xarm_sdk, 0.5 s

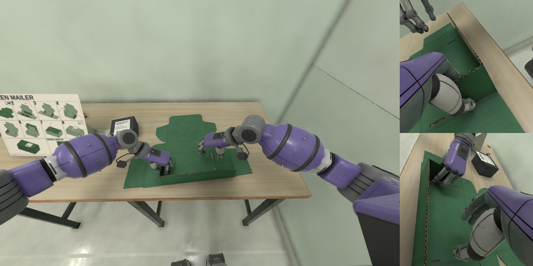R 392 -97 102, 4 4 -100, 51 86 6, 46, tips 15 16 124, 24 77 125, 6 77 125, -10 41 66. L 384 108 17, -13 0 -99, 4 100 -1, 0, tips 16 -38 124, 24 -50 125, 6 -51 123, -11 -43 56. Base. Camera 86 -11 572, 68 -9 -73, -14 -99 0
right.set_servo_cartesian([391.8, -96.5, 102.3, 176.7, 0.8, 149.5])
right.set_gripper_position(407)
right.move_thumb(15.2, 16.1, 124.0)
right.move_index(24.1, 77.0, 125.1)
right.move_middle(6.5, 77.1, 125.4)
right.move_ring(-10.1, 40.5, 66.3)
left.set_servo_cartesian([384.2, 108.4, 17.2, -179.6, -7.5, 177.6])
left.set_gripper_position(0)
left.move_thumb(16.2, -37.9, 124.1)
left.move_index(23.7, -50.0, 125.5)
left.move_middle(5.8, -51.0, 123.1)
left.move_ring(-10.9, -43.0, 55.6)
base.move(0.0, 0.0, 0.0)

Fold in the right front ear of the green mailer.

right.set_servo_cartesian([343.8, -152.4, 105.6, 174.4, 0.1, 129.6])
right.set_gripper_position(409)
right.move_thumb(15.3, 15.9, 124.0)
right.move_index(24.1, 77.1, 125.1)
right.move_middle(6.4, 77.2, 125.4)
right.move_ring(-10.0, 40.6, 66.3)
left.set_servo_cartesian([380.6, 109.1, 7.9, -179.7, -7.5, 177.4])
left.set_gripper_position(5)
left.move_thumb(16.7, -57.4, 116.7)
left.move_index(20.9, -40.4, 121.5)
left.move_middle(5.4, -45.0, 120.3)
left.move_ring(-10.6, -42.7, 56.0)
base.move(-0.1, 0.0, 0.0)
